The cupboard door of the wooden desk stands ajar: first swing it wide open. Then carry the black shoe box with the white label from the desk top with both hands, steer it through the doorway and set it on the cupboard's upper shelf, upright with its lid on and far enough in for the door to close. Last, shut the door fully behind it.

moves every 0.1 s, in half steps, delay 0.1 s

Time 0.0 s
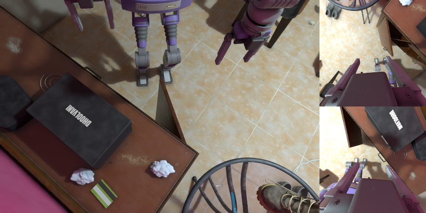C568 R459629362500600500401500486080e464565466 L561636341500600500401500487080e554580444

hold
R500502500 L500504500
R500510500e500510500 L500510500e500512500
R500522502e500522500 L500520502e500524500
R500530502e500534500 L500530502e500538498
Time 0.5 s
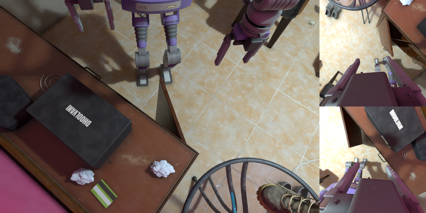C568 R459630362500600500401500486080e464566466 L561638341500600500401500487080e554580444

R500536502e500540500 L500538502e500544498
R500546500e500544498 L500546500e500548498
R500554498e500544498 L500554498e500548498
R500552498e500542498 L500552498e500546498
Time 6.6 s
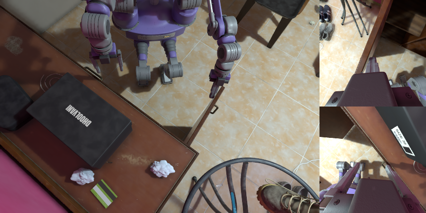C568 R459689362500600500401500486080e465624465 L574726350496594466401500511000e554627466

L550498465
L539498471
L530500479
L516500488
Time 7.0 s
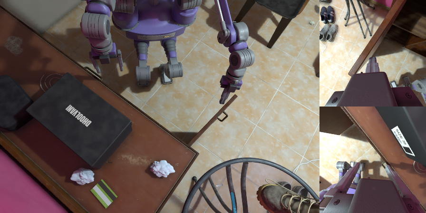C568 R459689362500600500401500486080e465624465 L584725343496594467401500511000e557630458

hold
L500500500
hold
R498500500498500500460 L498498498
R490500502492504502460 L479488490497504503500
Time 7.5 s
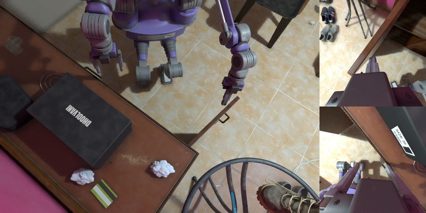C568 R459689362500600500401500486080e465624465 L586725342496594466401500511000e557631456

R480500504486510501460 L459476480491508506500
R471500506480514500460 L443466471488512509500
R465498508474514502460 L432458468486514509500
R461498508470516502460 L423454463484516510500
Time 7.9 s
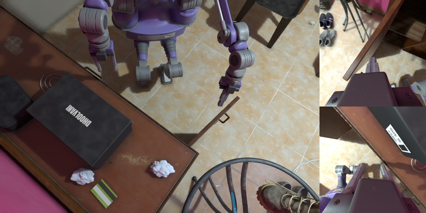C568 R455689362499600491400498493041e466624471 L578721339491592462401497516000e556631457

R457498509468518503500 L418454460482518512500
R457498507468518503500 L415456457483518514500
R457498507470518502500 L413458457482518512500
R457496507470518504500 L411462458480518512500
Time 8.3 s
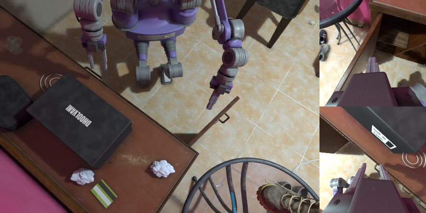C568 R446688364495595469400497506034e470623485 L561711330479586453405492529000e555630458

R457496509470518504500 L411464458480518512500
R457496509468518503500 L411468458481518514500
R455496510468518503500 L409472456481518514500
R455496510470518502500 L407474457481518514500
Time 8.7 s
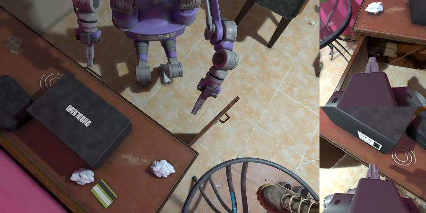C568 R437688366488585449402497520000e476626496 L542704321465576446410489543000e554631456

R457494509470518502500 L407476459480520512500
R457496509470518502500 L409478458480520512500
R455496510468518503500 L407482459481520514500
R452500504468518503500 L407486457481518514500
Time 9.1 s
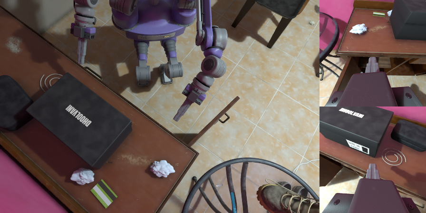C568 R428687368479572434405502532000e483629504 L522699312450564442418488556000e553634450

R451506500470518502500 L409488458480518512500
R450520488474516504500 L414490461480518512500
R452532476478512503500 L423492467482516512500
R464536467486508501500 L437496473486514509500
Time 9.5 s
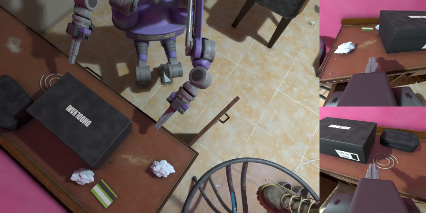C568 R417688368468556423410508543000e487630504 L503696304437551441428489569000e550640441

R477534470494504501500 L450496478490510508500
R490520482 L473496487495506505500
R496508493
hold
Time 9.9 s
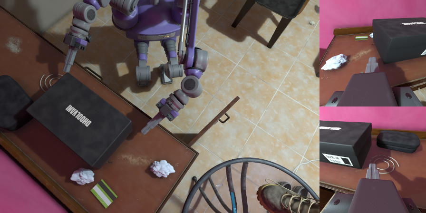C568 R412695362465550421412511546000e483627495 L493695299430542443434491575000e548645435

hold
R502500498 L498502498
R504504479 L481506496
R503508458 L461508492
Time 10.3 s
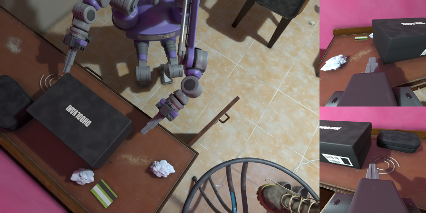C568 R412695361465550421412511546000e483627495 L492695299430542443434491575000e548645435

R505510446 L451510490
R509510447 L455510491
R512506459 L464508495
R512504471 L473504500
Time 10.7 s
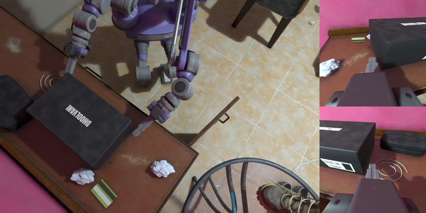C568 R413697352465550421412510546000e476624487 L483697297430542443434491575000e545647433

R514502481 L479502507
R514500487 L486500509
R512500491 L488500509500500500500
R510498492 L488498509
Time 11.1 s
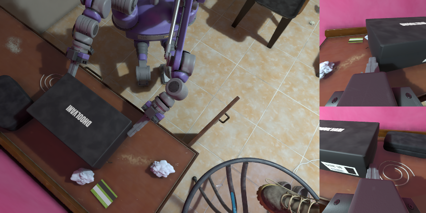C568 R415697347464550421412510546000e474624484 L480698297430542442433491574000e544647433

R509486494 L488486509
R509474494 L488472509
R509466494 L488464509
R509464494 L486464509
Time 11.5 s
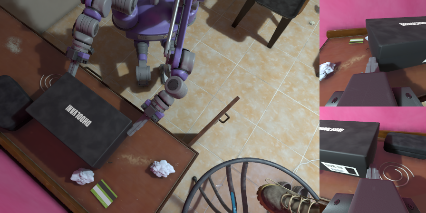C568 R415695347464550422412510547000e474624485 L480695297431543441432492573000e543646434

R509476494 L486476509
hold
hold
hold
